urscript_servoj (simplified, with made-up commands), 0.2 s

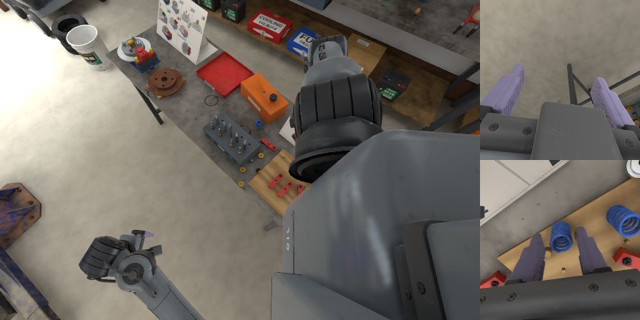R joints -25 66 -84 85 20 -17 53, -114 -456 53, 0 0 -100, -48 88 0, 44. L joints 18 -7 -37 87 21 -106 17, 463 -8 302, 0 0 -100, 0 -100 0, 94. Torso joints 770. Base. Head -85 68. Camera 165 -57 1018, 3 -37 -93, -100 -9 0
right: servoj([-0.4312, 1.1466, -1.4701, 1.4835, 0.3551, -0.3028, 0.9187])
right: rq_move(136)
left: servoj([0.3217, -0.1193, -0.6425, 1.5101, 0.3601, -1.8558, 0.2988])
left: rq_move(0)
set_torso([0.770])
set_base([0.000, 0.000, 0.0000])
set_head([-1.4838, 1.1860])

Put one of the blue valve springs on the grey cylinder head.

right: rq_move(245)
